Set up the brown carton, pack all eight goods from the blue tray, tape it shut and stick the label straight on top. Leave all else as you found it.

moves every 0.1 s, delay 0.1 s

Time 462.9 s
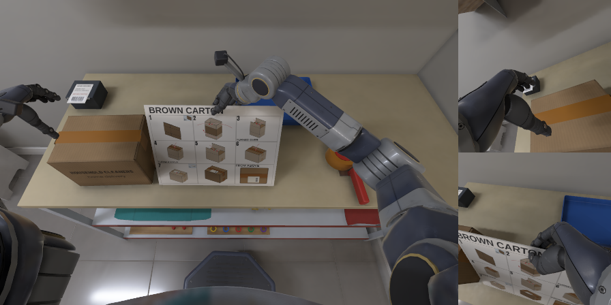C559 R489621360441578481506528596000t517545621i521556625m504556624r488555623l473557608e580596300 L387605343511595529521526406091t515506625i521400625m504400625r487400622l472401605e403616249 E502559

hold
hold
R502500499
R503501498
hold
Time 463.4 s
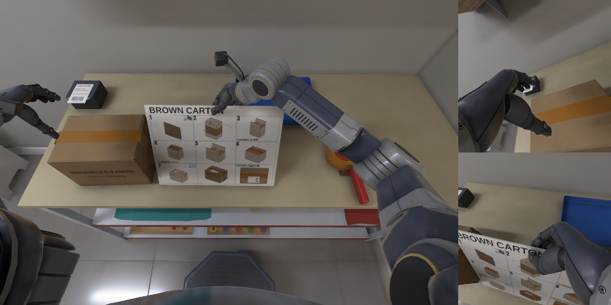C559 R489621360441579481506527596000t517545621i521556625m504556624r488555623l473557608e580597300 L387605343511595529521526406091t515506625i521400625m504400625r487400622l472401605e403616250 E502559

hold
R501499499t506526485
R501500499t503513494i499489495m500496498
Rt500499500i500501500m500501500r500501500
Rt500499500i500502500m500502500r500502500l500502500
Rt500497500i500502500m500503500r500503500l500503500
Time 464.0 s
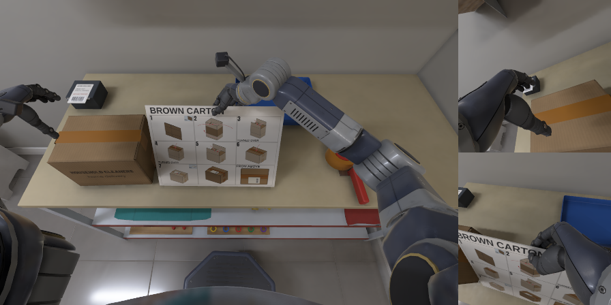C559 R489622360441579481506527596000t517544621i522558625m504557624r488556623l473557608e580597300 L386605343511595529521526406091t515506625i521400625m504400625r487400622l472401605e403616250 E502559

Rt500497500i500503500m500503500r500504500l500505500
Rt500488502i500508500m500509501r501508499l500509500
Rt499480503i500514500m500514501r500512499l499514501
Rm500512501l500512501
Rt499489501r499510500l500508500
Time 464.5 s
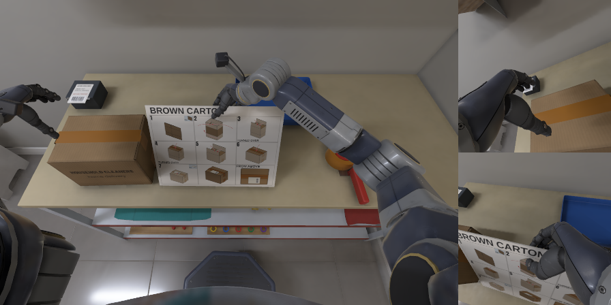C559 R489622360441579481506527596027t516527623i522570625m504570625r488567622l472571609e580597300 L386605343511595529521526406091t515506625i521400625m504400625r487400622l472401605e403616250 E502559

hold
Rt500497500m500501500
Rl500501500
R507491501
R516479503
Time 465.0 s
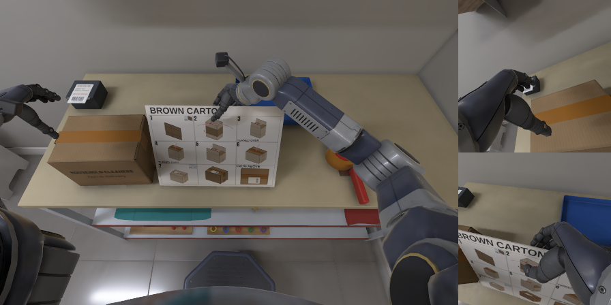C559 R489622360441579481506527596039t515520624i522574625m504574625r487575622l473577609e580597300 L386605343511595529521526406091t515506625i521400625m504400625r487400622l472401605e403616250 E502559

R522472505
R523470506
R517478504
R507490501
hold
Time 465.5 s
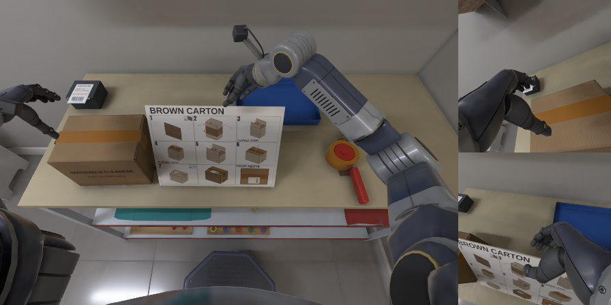C559 R499609363441579482506527596040t515520624i522574625m504574625r487575622l473577609e585592301 L386605343511595529521526406091t515506625i521400625m504400625r487400622l472401605e403616250 E502559

hold
hold
E508499
E529497
E559495
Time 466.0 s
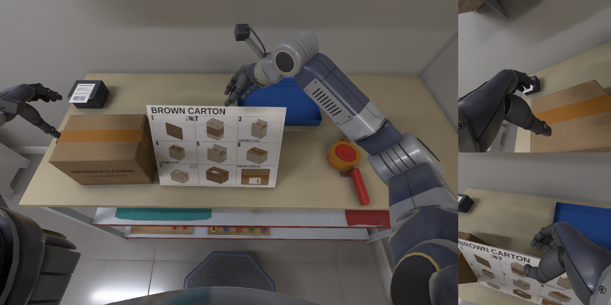C559 R501609363441579482508527596040t515520624i522574625m504574625r487575622l473577609e586592300 L388605345512595528520526405091t515506625i521400625m504400625r487400622l472401605e403616251 E503559

E591492
E619489
E639487
E650487
E651487
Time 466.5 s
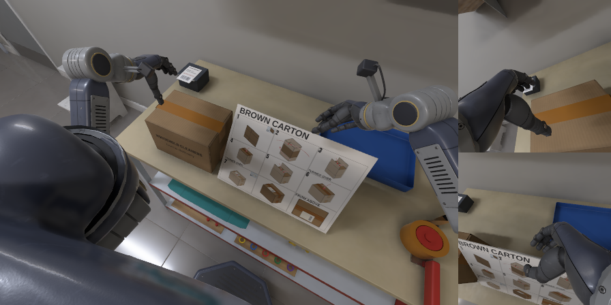C556 R570610341441579517558527577040t515520624i522574625m504574625r487575622l473577609e607593242 L465606386525595518466526410091t515506625i521400625m504400625r487400622l472401605e427617299 E536556

E641488
E622489
E594491
E560494
hold
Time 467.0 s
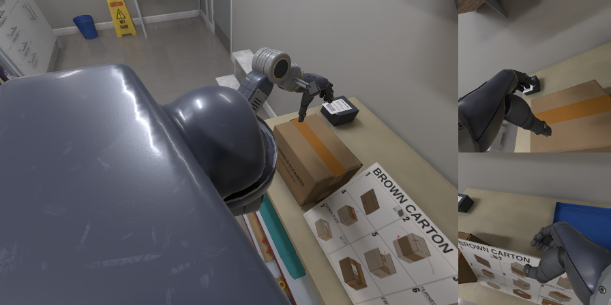C552 R622611271465579551593527523040t515520624i522574625m504574625r487575622l473577609e589594171 L569607372531595498416526452091t515506625i521400625m504400625r487400622l472401605e485618329 E575552

hold
hold
hold
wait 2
R501488484495504492500t500501500m500499500r500498500l500498500e502490490
R504479468491507484500t500504500i499496500m500495500r500495500l500495500e502484480
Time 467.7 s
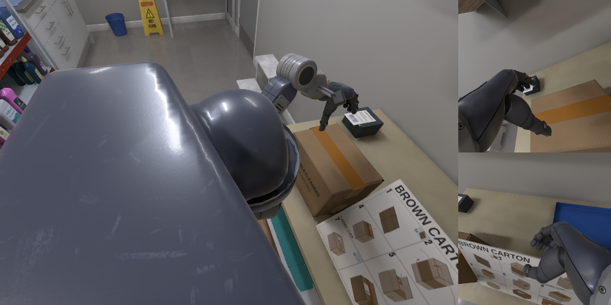C552 R625611263468579553595527516040t515520624i522574625m504574625r487575622l473577609e584594165 L579607367530595496413526457091t515506625i521400625m504400625r487400622l472401605e492618330 E579552

R508481454490507483500e496489472
R510489446491507484500t500503500i500496500e488497468
R511495443491508485500t500508499i500497500e483500465
R512497443491508486500t500501500i500499500e480501466
R512497444491509485500t500506499i500497499m500498499e478502469
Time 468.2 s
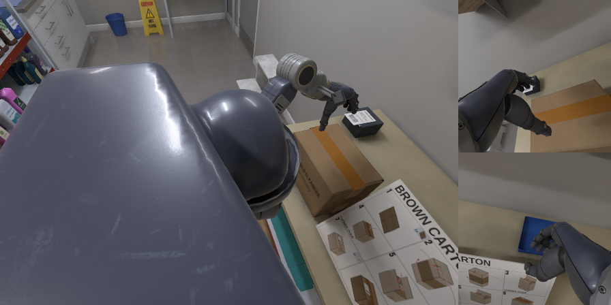C552 R630604241498591542600502502031t515524624i521570625m504569625r487570622l473572609e580590149 L579607367530595496413526457091t515506625i521400625m504400625r487400622l472401605e492618330 E579552

R512497444490510484500t500497501i500501500m500500501e476502471
R512496445489510484500i500501501m500501501e476502474
R512496445488511484500e476503477
R511496445488511484500e474504479
R511496445489511484500e473504482
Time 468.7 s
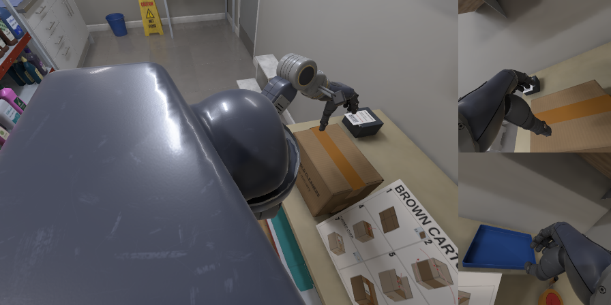C552 R640602207534592518594468484030t515525624i521569626m504569626r487570622l473572609e566591133 L579607367530595496413526457091t515506625i521400625m504400625r487400622l472401605e492618330 E579552

R511496445489511485500e471504481
R509496444489510486500e470505484
R508497443490510487500e469506487
R508497443490509488500e469505488
R508497443491508488500e469505490
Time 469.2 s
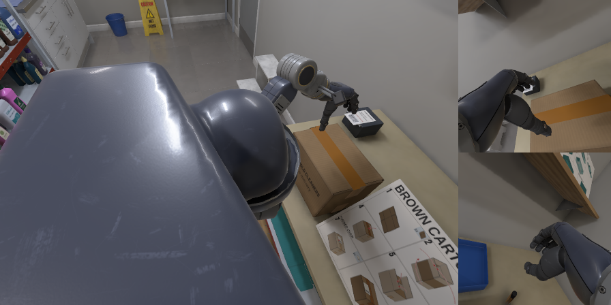C552 R646600175559580491577440477030t515524624i521569626m504570626r487570622l473572609e550594124 L579607367530595496413526457091t515506625i521400625m504400625r487400622l472401605e492618330 E579552

R507498443491508489500e470506493
R506498443491508489500e473506496
R506498443491507490500e476507498
R506498443491507490500e479509501
R506497442491507489500e484509504
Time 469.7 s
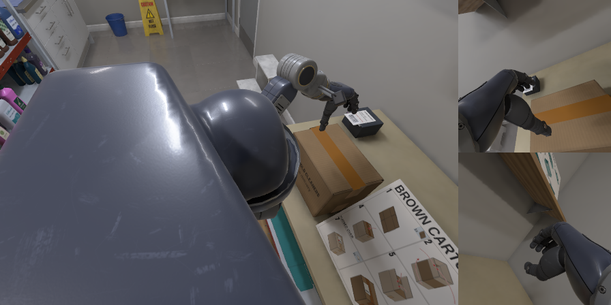C552 R651598143571563469560422479030t515524624i521569626m504570626r487570622l473572609e534597120 L579607367530595496413526457091t515506625i521400625m504400625r487400622l472401605e492618330 E579552

R506498443492507489500e488510505
R505498447492506491500e493510506
R502498467495504494500e497507504
hold
hold
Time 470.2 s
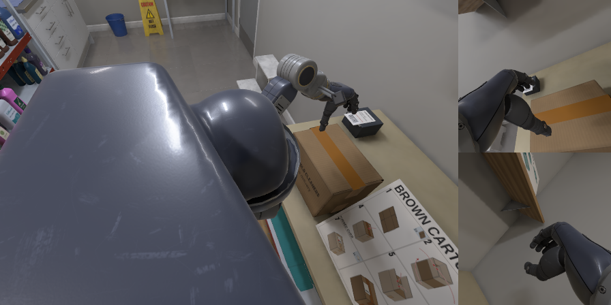C552 R655597115576545453544411485030t515524624i521569626m504570626r487570622l473572609e528601122 L579607367530595496413526457091t515506625i521400625m504400625r487400622l472401605e492618330 E579552

hold
hold
R499500500
B500501500
B501505502
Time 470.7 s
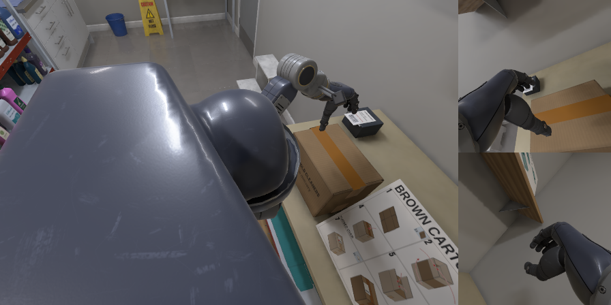C552 R655597115576545453543411485030t515524624i521569626m504570626r487570622l473572609e528601122 L579607367530595496413526457091t515506625i521400625m504400625r487400622l472401605e492618330 E579552

B501510503
B502515505
B502519507
B503524508
B504529509
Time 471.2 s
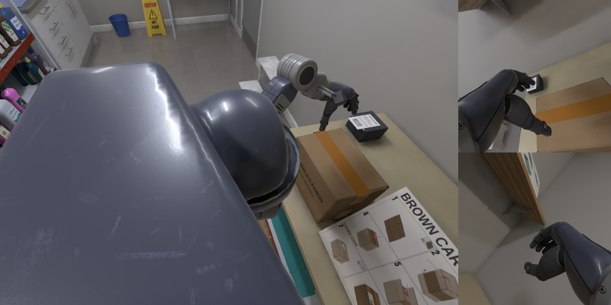C552 R655597115576545453543411485030t515524624i521569626m504570626r487570622l473572609e528601125 L579606368530595496413526457091t515506625i521400625m504400625r487400622l472401605e492618332 E579552

B504534511
B504538513
B505542515
B506546516
B506550517
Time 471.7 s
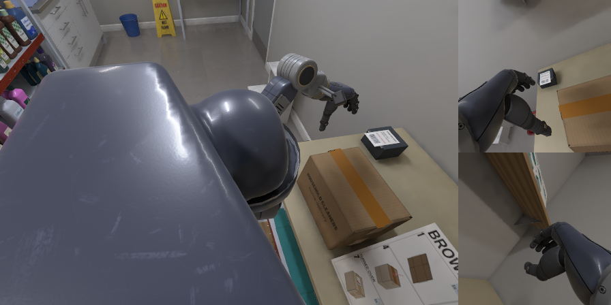C552 R655597115576545453543411485030t515524624i521569626m504570626r487570622l473572609e528601123 L579606368530595496413526457091t515506625i521400625m504400625r487400622l472401605e492618331 E579552

B506553518
B506556519
B507560520
B507562521
B507564522
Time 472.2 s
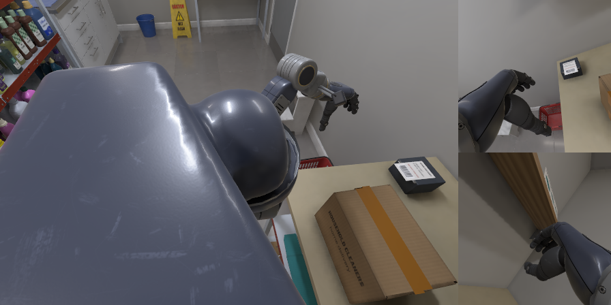C552 R655597115576545453543411485030t515524624i521569626m504570626r487570622l473572609e528601123 L579606367530595496413526457091t515506625i521400625m504400625r487400622l472401605e492618331 E579552

B507566522
B508568523
B508569523
B508571523
B508571524
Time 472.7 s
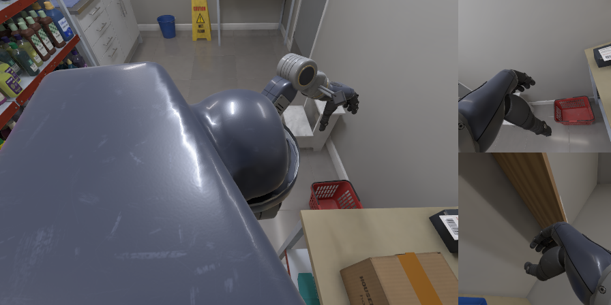C552 R655597115576545453543411485030t515524624i521569626m504570626r487570622l473572609e528601123 L579607367530595496413526457091t515506625i521400625m504400625r487400622l472401605e492618330 E579552

B508571524
B507571524
B507571524
B508569524
B508568523
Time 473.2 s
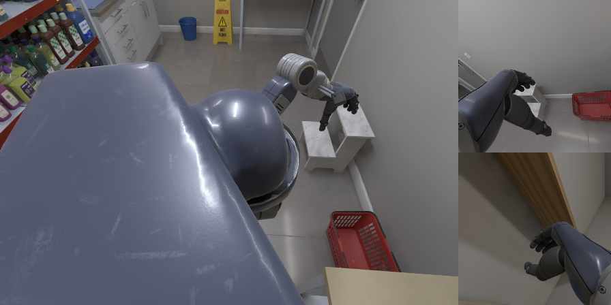C552 R655597115576545453543411485030t515524624i521569626m504570626r487570622l473572609e528601122 L579607367530595496413526457091t515506625i521400625m504400625r487400622l472401605e492618330 E579552

B507567522
B507565522
B507562521
B507560520
B507558519
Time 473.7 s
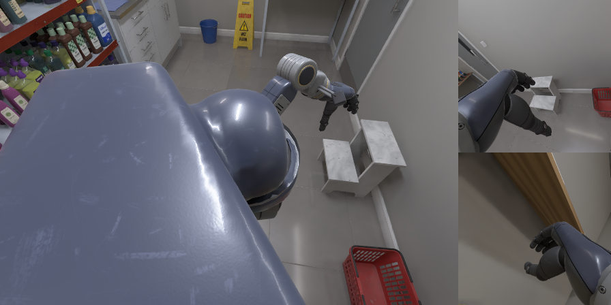C552 R655597115576545453543411485030t515524624i521569626m504570626r487570622l473572609e528601122 L579607367530595496413526457091t515506625i521400625m504400625r487400622l472401605e492618330 E579552

B506554519
B506550517
B506547516
B505544514
B504539513
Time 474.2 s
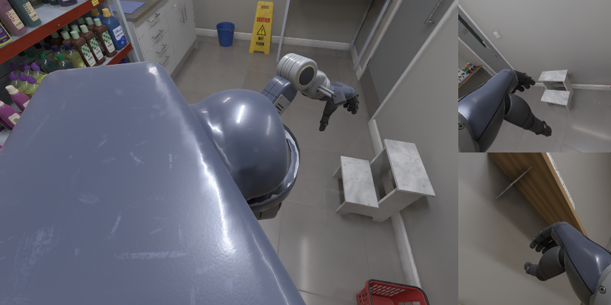C552 R655596115576545452543411485030t515524624i521569626m504570626r487570622l473572609e528601122 L579607367530595496413526457091t515506625i521400625m504400625r487400622l472401605e492618330 E579552

B504534512
B504530511
B503526509
B503521507
B502516505
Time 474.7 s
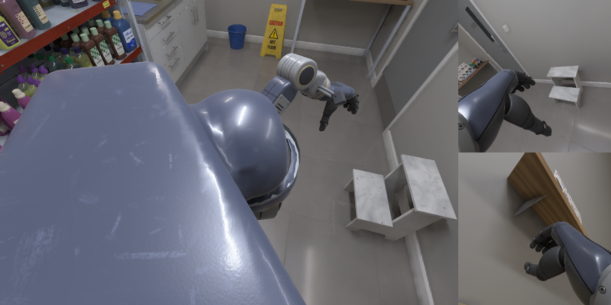C552 R655596115576545452543411485030t515524624i521569626m504570626r487570622l473572609e528601122 L579607367530595496413526457091t515506625i521400625m504400625r487400622l472401605e492618330 E579552

B501511503
B501506502
hold
hold
hold
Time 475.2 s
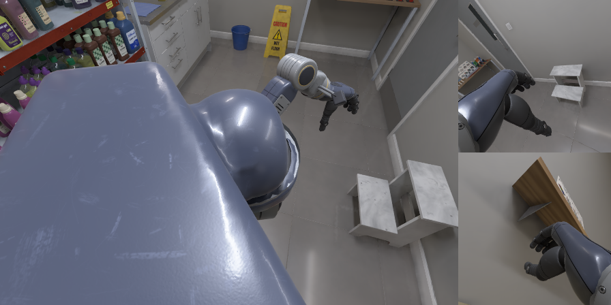C552 R655596115576545452543411485030t515524624i521569626m504570626r487570622l473572609e528601122 L579607367530595496413526457091t515506625i521400625m504400625r487400622l472401605e492618330 E579552

hold
hold
hold
R499501500 L499501500
R499506500e501506500 L499506500e500506500
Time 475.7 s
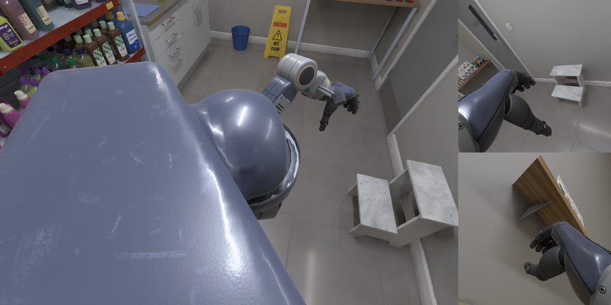C552 R655597115576545453543411485030t515524624i521569626m504570626r487570622l473572609e528601122 L579607367530595496413526457091t515506625i521400625m504400625r487400622l472401605e492618330 E579552

R499513500e501514500 L499513499e500514501
R499520500e500520500 L499520499e500520500
R499524500e500523502 L499524500e500523497
R499524500e500523502 L499524501e500522497
R498520500e500521501 L498521500e500521499
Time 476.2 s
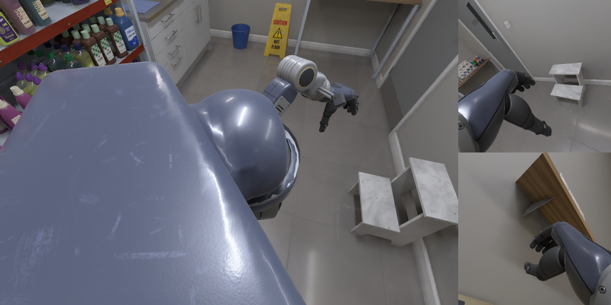C552 R655598115576545453543411485030t515524624i521569626m504570626r487570622l473572609e528602123 L579608367530595496413526457091t515506625i521400625m504400625r487400622l472401605e492619329 E579552

R498520500e500520500 L498520500e500521500
R499519499e501520500 L499519500e501520501
R499519499e501520500 L499519500e501520501
R499520500e501520500 L499520500e500520500
R499519500e501520500 L499519500e500520500
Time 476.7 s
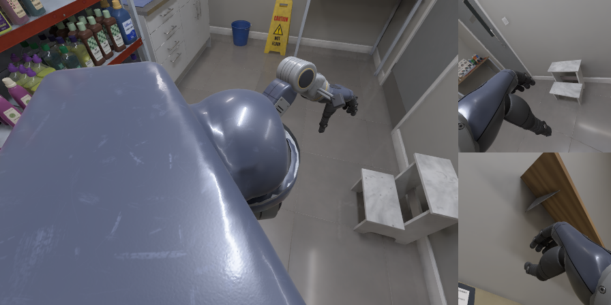C552 R655598115576545453543411485030t515524624i521569626m504570626r487570622l473572609e528602123 L579608367530595496413526457091t515506625i521400625m504400625r487400622l472401605e492619329 E579552

R499517500e501519499 L499517500e500519502
R499513500e502516497 L499513499e500517505
Re501509497 L499506499e500509504
hold
R498499500
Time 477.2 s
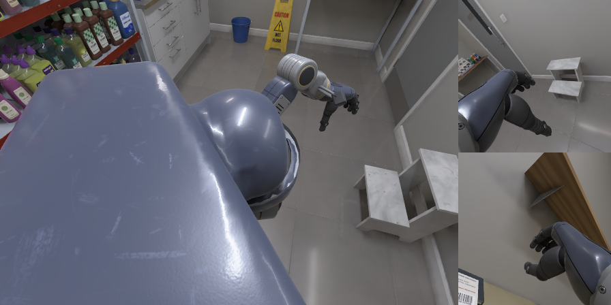C552 R655597115576545453543411485030t515524624i521569626m504570626r487570622l473572609e528601122 L579606367530595496413526457091t515506625i521400625m504400625r487400622l472401605e492618330 E579552

hold
hold
E499500
E491499
E474496
E449493
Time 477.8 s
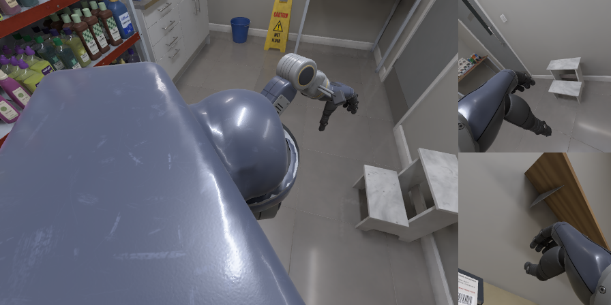C552 R656597116576545453543411486030t515524624i521569626m504570626r487570622l473572609e529601123 L578607368530595496414526457091t515506625i521400625m504400625r487400622l472401605e491618330 E578552

E422488
L499500500 E396484
E373480
E354478
E339476
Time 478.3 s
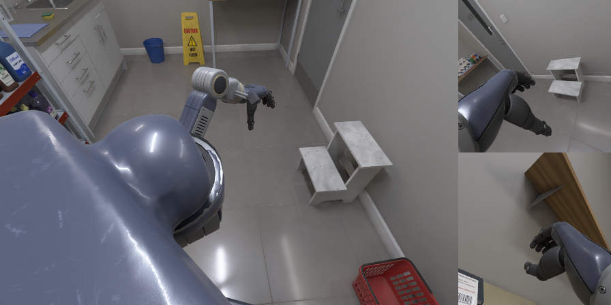C548 R686598178588545483546411502030t515524624i521569626m504570626r487570622l473572609e566602139 L525608386530595507435526429091t515506625i521400625m504400625r487400622l472401605e457619320 E558549

E330474
E327473
E329474
E336475
E348477
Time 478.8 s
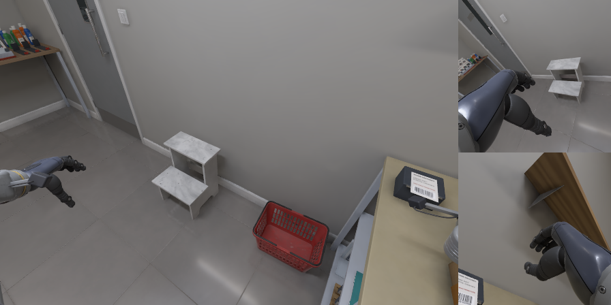C540 R647601357562545564523411539030t515524624i521569626m504570626r487570622l473572609e613605235 L384611336510595529523526406091t515506625i521400625m504400625r487400622l472401605e402622243 E501540

E366479
E388483
E413487
E441491
hold
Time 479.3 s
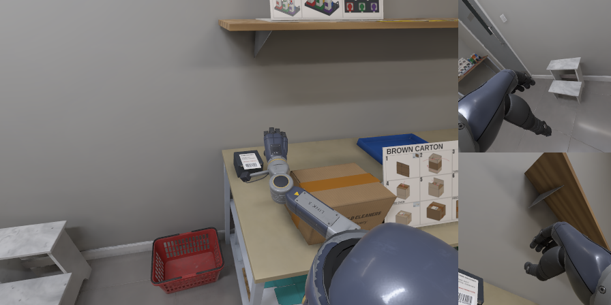C534 R527603421505545589492411545030t515524624i521569626m504570626r487570622l473572609e582608307 L343613233489595529579526444091t515506625i521400625m504400625r487400622l472401605e417624175 E460534

hold
hold
hold
hold
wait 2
R495520499500500501500
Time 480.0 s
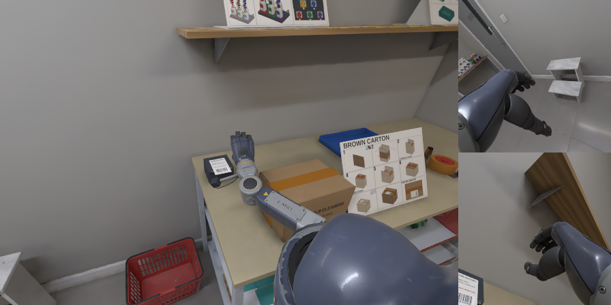C533 R506603423495545589487411544030t515524624i521569626m504570626r487570622l473572609e572608315 L343613216486595527585526454091t515506625i521400625m504400625r487400622l472401605e423624166 E454533

R489540499500499501500e485518496
R486549500500499501500e483517498
R487548501e482514501
R488548500e481512503
R488547500501499500500e481508506
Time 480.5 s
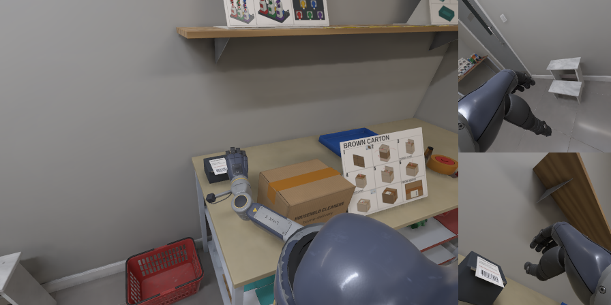C533 R500623423494545589488411544030t515524624i521569626m504570626r487570622l473572609e565615314 L343613216486595527585526454091t515506625i521400625m504400625r487400622l472401605e423624166 E454533

R490544508501498499500
R492538515500498499500
R496522512499499499500
hold
hold
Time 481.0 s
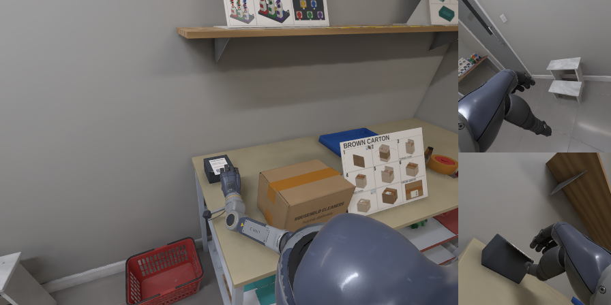C533 R495644428492544589486411543030t515524624i521569626m504570626r487570622l473572609e555617320 L343613216486595527585526454091t515506625i521400625m504400625r487400622l472401605e423624166 E454533

hold
hold
hold
R499500500
R499500499
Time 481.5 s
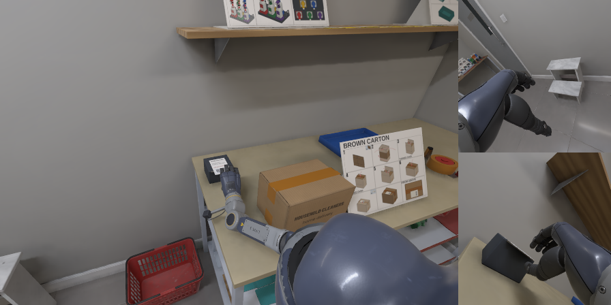C533 R495644428492545589486411543030t515524624i521569626m504570626r487570622l473572609e555617320 L343613216486595527585526454091t515506625i521400625m504400625r487400622l472401605e423625166 E454533

hold
hold
hold
R497501510t500501500i500499500m500499500r500499500l500499500
R494501520t500504500i500496500m500496500r500496500l500496500
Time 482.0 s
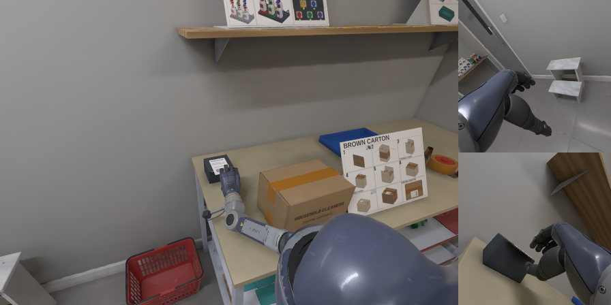C533 R495644428492545589486411543030t515524624i521569626m504570626r487570622l473572609e555617320 L343613216486595527585526454091t515506625i521400625m504400625r487400622l472401605e423624166 E454533

R494500519t500504499i500497499m500498499
R496500513t500503500i500498500m500497500
R497499510t500503500i500498500m500498500
R497499509t500500501i500499500m500499500
hold
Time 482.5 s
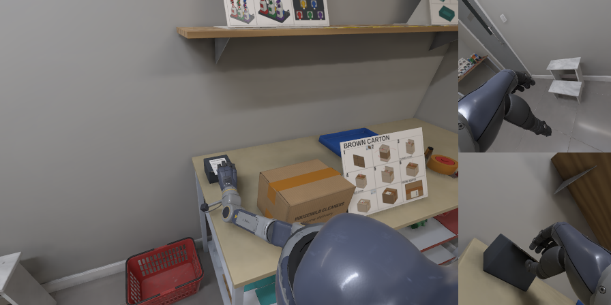C533 R492645437492545589486411543022t515529624i521565625m504566626r487566622l473568609e548614327 L343613216486595527585526454091t515506625i521400625m504400625r487400622l472401605e423624166 E454533

R500499501i500501500
hold
Rt500505499i500496500m500496500r500495500l500496500
Rt500507500m500495500l500495500
Ri500495500m500495500r500494500l500495500
Rt500504500i500495500m500495500r500494500l500495500
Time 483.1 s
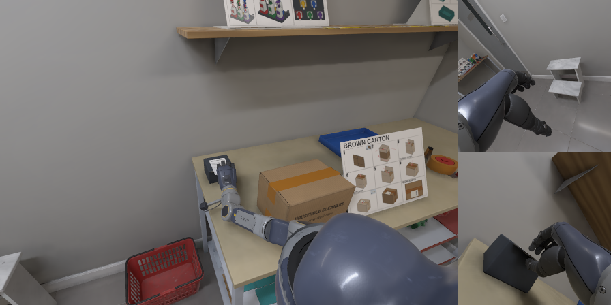C533 R491645438492545589486411543013t515533625i521561625m504562625r487562622l473564609e546613328 L343613216486595527585526454091t515506625i521400625m504400625r487400622l472401605e423624166 E454533

Rt500505500i500495500m500495500r500494500l500495500
Rt500505500i500495500m500495500r500494500l500495500
Rt500505500i500495500m500495500r500494500l500495500
Rt500505500i500495500m500495500l500495500
Rt500504498i500498499m500500499r500496499l500494500
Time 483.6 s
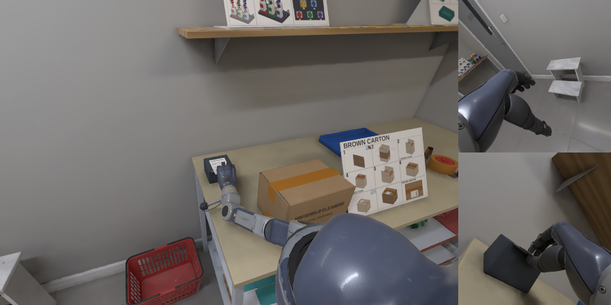C533 R491645438492545589486411543000t515539625i521555626m504554626r487552622l472556609e546613328 L343613216486595527585526454091t515506625i521400625m504400625r487400622l472401605e423624166 E454533

Rt500508497i500497498m500500499l500496500
R501500499t501511496i500495497m500498498
R502497496t501509497
R503494492i499494498r501498499
R503489489t500508497
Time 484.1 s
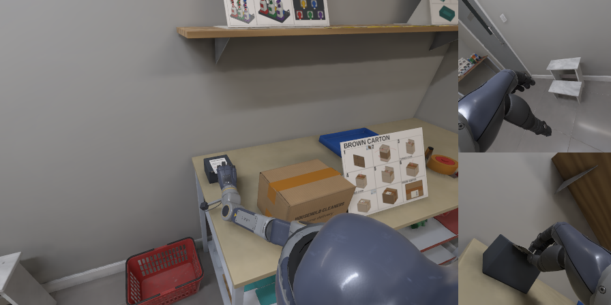C533 R492644437492545589485411543000t516542624i522555625m504554625r487551622l472552609e547613328 L343613216486595527585526454091t515506625i521400625m504400625r487400622l472401605e423624166 E454533

R504483490
R503477495
R501472498
R501462497
R501456495e515494498
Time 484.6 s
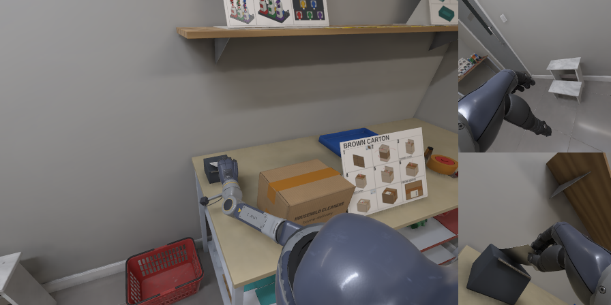C533 R492633434492545589485411544000t516543624i521554625m504554625r488549621l472552609e554614324 L343613216486595527585526454091t515506625i521400625m504400625r487400622l472401605e423624166 E454533

R502469496
R501489498
hold
hold
R499483495498492498500 L514489515501507500500t500497500i500505500m500505500r500503500l500504502
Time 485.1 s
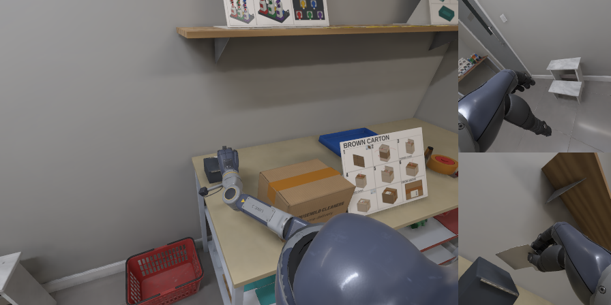C533 R493622434492545589485411543000t516543624i521554625m504554625r488549621l472552609e558612324 L343613216486595527585526454091t515506625i521400625m504400625r487400622l472401605e423624166 E454533

R496468489497484495500 L528478531501514501500m500506500r500504500l500505502
R493468480496481494500 L537481540501516501500t500497499i500505500m500506500
R488476473495481494500e529474498 L539489544501515501500t500497499i500505500m500505500r500504500l500503501e494500507
R483482467496481495500e525474497 L539492547501516501500t500496500i500505500m500505500r500504500l500507502e494500508
R480487463496480496500e521479496 L538491546501518502500t500494500i500505500m500505500r500504500l500510502e489498509
